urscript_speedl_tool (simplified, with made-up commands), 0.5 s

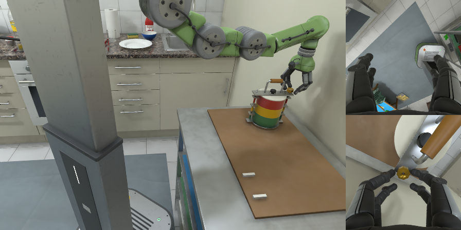R 540 440 892, 0 100 1, -59 -1 81, 32, tips 18 -24 147, 18 24 147, -18 23 146, -18 -23 146. L -450 433 1237, 0 100 0, 83 0 -55, 126, tips 18 74 147, 18 -74 147, -18 -74 147, -18 74 147. Base. Camera 629, 2 56 83, 100 -3 0

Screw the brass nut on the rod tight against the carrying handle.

right: speedl(in_tool([-0.002, 0.000, -0.001, 0.00, 0.00, 0.01]), a=5)
right: rq_move(215)
right: set_thumb([0.000, 0.015, -0.001])
right: set_index([0.000, -0.012, 0.000])
right: set_middle([0.000, -0.009, 0.001])
right: set_ring([0.000, 0.008, 0.000])
left: speedl(in_tool([0.000, 0.000, 0.000, 0.00, 0.00, 0.00]), a=5)
left: rq_move(0)
left: set_thumb([0.000, 0.000, 0.000])
left: set_index([0.000, 0.000, 0.000])
left: set_middle([0.000, 0.000, 0.000])
left: set_ring([0.000, 0.000, 0.000])
set_base([0.000, 0.000, 0.000])
